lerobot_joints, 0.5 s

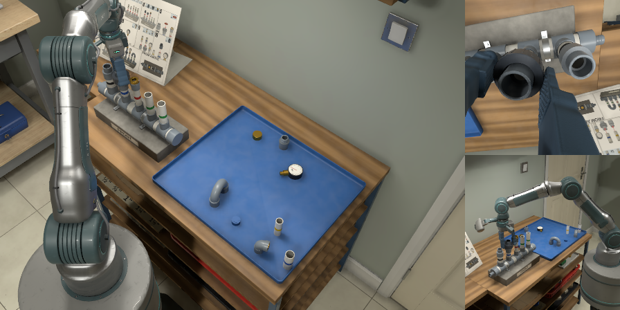R joints -41 38 73 0 69 68, 514 429 204, -1 0 -100, 45 89 0, 55. Torso joints 96. Base. Camera -138 -607 1209, 48 40 -78, 65 -76 1
{"j1.pos": -41.5, "j2.pos": 37.7, "j3.pos": 72.9, "j4.pos": 0.3, "j5.pos": 69.5, "j6.pos": 67.8, "grip.pos": 61, "t1.pos": 96.0, "forward.pos": 0.0, "left.pos": 0.0, "turn_left.pos": 0.0}

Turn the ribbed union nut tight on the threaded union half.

{"j1.pos": -40.3, "j2.pos": 37.6, "j3.pos": 73.0, "j4.pos": 0.0, "j5.pos": 69.1, "j6.pos": 97.4, "grip.pos": 61, "t1.pos": 95.9, "forward.pos": 0.0, "left.pos": 0.0, "turn_left.pos": 0.0}
